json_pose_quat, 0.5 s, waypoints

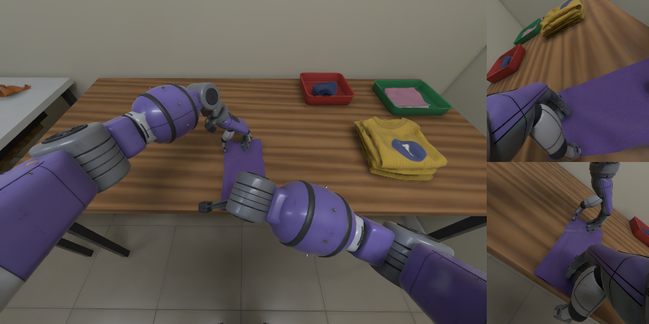R 394 2 19, -13 0 -99, 99 -1 -13, 50, tips 15 15 124, 21 80 126, 4 80 125, -13 80 121. L 615 28 20, -5 13 -99, -33 93 14, 50, tips 15 -15 124, 21 -79 126, 4 -79 125, -13 -79 121. Base. Head 0 52. Camera 168 0 506, 62 0 -78, 0 -100 0
{"right": {"position": [0.394, 0.002, 0.019], "rotation": [0.048, -0.710, -0.701, 0.046], "gripper": 0.050, "thumb": [0.015, 0.015, 0.124], "index": [0.021, 0.080, 0.126], "middle": [0.004, 0.080, 0.125], "ring": [-0.013, 0.080, 0.121]}, "left": {"position": [0.615, 0.028, 0.020], "rotation": [0.012, 0.168, -0.983, -0.068], "gripper": 0.050, "thumb": [0.015, -0.015, 0.124], "index": [0.021, -0.079, 0.126], "middle": [0.004, -0.079, 0.125], "ring": [-0.013, -0.079, 0.121]}, "base": [0.000, 0.000, 0.000], "head": [0.000, 0.902]}

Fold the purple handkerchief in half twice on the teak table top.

{"right": {"position": [0.388, 0.000, 0.024], "rotation": [0.043, -0.704, -0.708, 0.041], "index": [0.020, 0.079, 0.126], "middle": [0.005, 0.080, 0.125], "ring": [-0.012, 0.080, 0.121]}, "left": {"position": [0.610, 0.030, 0.025], "rotation": [0.014, 0.175, -0.983, -0.063], "gripper": 0.051, "index": [0.022, -0.080, 0.126], "ring": [-0.012, -0.079, 0.121]}, "head": [-0.002, 0.902]}
